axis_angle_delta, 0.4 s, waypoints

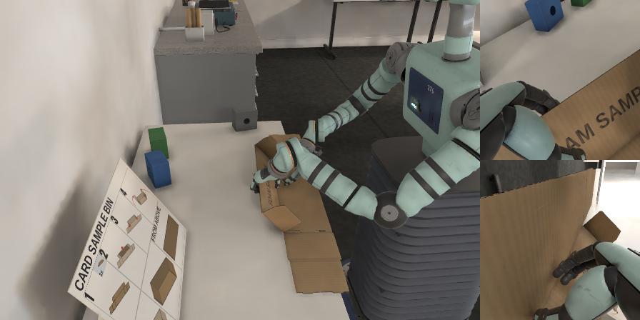R 463 -130 747, 72 -2 -70, 6 100 3, 42, tips 13 12 104, 18 67 106, 4 67 105. L 542 -3 802, -27 -36 -89, -96 15 24, 42, tips 12 -12 104, 18 -67 105, 3 -67 106. Base. Camera 695 955 1511, -6 -84 -53, -100 7 -1

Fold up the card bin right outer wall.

right position: 0.0 0.0 -1.1; rotation: -0.85 0.52 0.02 1.8; gripper: 4.8; thumb: 0.0 0.0 0.0; index: 0.9 1.2 -0.1; middle: 0.0 0.0 0.0
left position: -3.8 -1.6 1.6; rotation: 0.37 -0.89 0.28 12.8; gripper: 4.1; thumb: 0.0 0.1 0.0; middle: 0.0 0.0 -0.1
base: 0.0 0.0 0.0
